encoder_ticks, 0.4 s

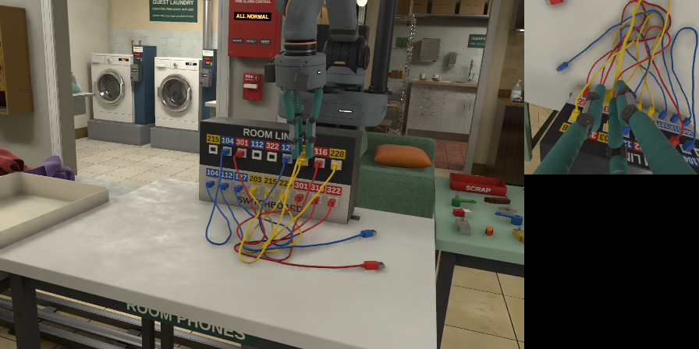R joints -38 44 29 104 -15 63 97, 509 72 196, -13 5 -99, 85 -52 -13, 18. Torso joints 853. Base. Camera 1434 292 396, -92 -30 -26, -32 94 5
1618,2547,2381,3234,1881,2768,3147,18,853,0,0,2048

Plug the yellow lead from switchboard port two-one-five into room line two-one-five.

1713,2580,2345,3301,1832,2733,2908,9,853,0,0,2048
